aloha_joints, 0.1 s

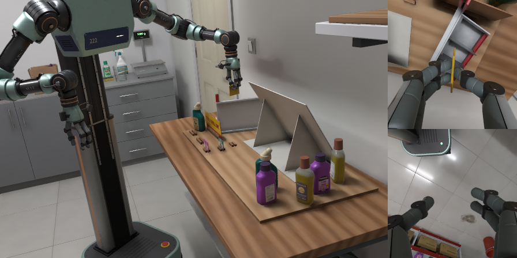R joints -36 38 139 29 -95 27, 233 -299 215, 0 0 -100, 100 0 0, 57, tips 0 -37 145, 12 36 146, -12 36 146. L joints -11 65 99 64 -81 -12, 393 512 241, 2 0 -100, -94 35 -2, 0, tips 0 9 145, 12 -7 147, -12 -7 146. Torso joints 917. Base. Camera 1371 -968 667, -61 71 -34, 78 62 -10
[-0.190, 1.136, 1.724, 1.113, -1.422, -0.214, 0.00, 0.000, 0.009, 0.145, 0.012, -0.007, 0.147, -0.012, -0.007, 0.146, -0.631, 0.657, 2.430, 0.515, -1.666, 0.479, 0.45, 0.000, -0.037, 0.145, 0.012, 0.036, 0.146, -0.012, 0.036, 0.146, 0.917, 0.000, 0.000, 0.000]

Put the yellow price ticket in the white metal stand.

[-0.352, 1.230, 1.615, 1.226, -1.188, -0.538, 0.00, 0.000, 0.002, 0.142, 0.012, -0.001, 0.144, -0.012, -0.001, 0.144, -0.632, 0.657, 2.431, 0.514, -1.667, 0.480, 0.45, 0.000, -0.038, 0.145, 0.012, 0.037, 0.146, -0.012, 0.037, 0.146, 0.917, 0.000, 0.000, 0.000]
